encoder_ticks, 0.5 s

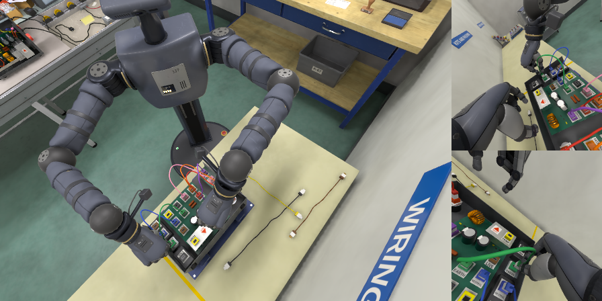R joints 83 39 -75 79 79 -62 6, 670 -169 153, 1 2 -100, 84 55 2, 0, tips 16 37 125, 17 51 126, 7 45 63, -10 43 56, -22 42 51. L joints 100 21 -87 69 101 -63 -8, 641 8 233, 0 0 -100, -56 83 0, 32, tips 15 -14 125, 15 -79 125, 6 -43 74, -10 -40 66, -21 -39 59. Torso joints 650. Base. Camera 762 62 862, -44 6 -90, 30 95 -8
2996,2489,1199,2945,2949,1341,2121,0,16,37,125,17,51,126,7,45,63,-10,43,56,-22,42,51,3183,2283,1058,2837,3195,1335,1963,32,15,-14,125,15,-79,125,6,-43,74,-10,-40,66,-21,-39,59,650,0,0,2048

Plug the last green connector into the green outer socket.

2970,2493,1201,2942,2950,1367,2101,0,17,52,120,19,39,120,7,45,63,-11,42,56,-22,42,51,3178,2464,994,3002,3094,1402,2143,33,15,-14,125,15,-79,125,7,-43,74,-10,-40,66,-21,-39,59,650,0,0,2048
